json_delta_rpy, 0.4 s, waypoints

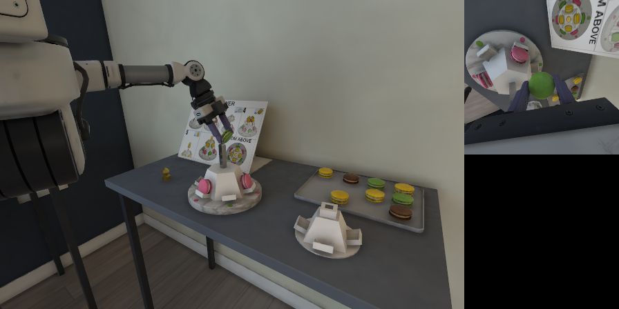R 803 19 1030, 16 -38 -91, 94 -23 27, 47. Base. Camera 104 -311 1225, 87 38 -32, 39 -92 -5

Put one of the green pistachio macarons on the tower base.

{"arm": {"position": {"x": -57.7, "y": 60.4, "z": -19.8}, "rotation": {"roll": -11.5, "pitch": 12.0, "yaw": 8.0}, "grip": 0.38}, "base": {"forward": -0.3, "left": -0.1, "turn_left": 0.0}}
